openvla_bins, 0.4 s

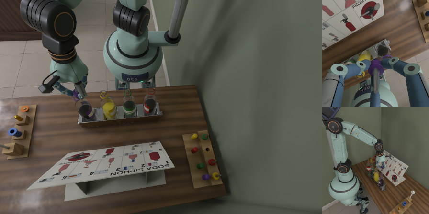R -275 -50 553, -18 54 82, -66 -69 31, 23, tips 0 -19 146, 18 10 145, -17 9 144. Base. Camera 811, 10 -44 -89

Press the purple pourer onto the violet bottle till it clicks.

113 119 134 134 163 172 15 128 128 128 128 128 128 127 128 129 128 128 128
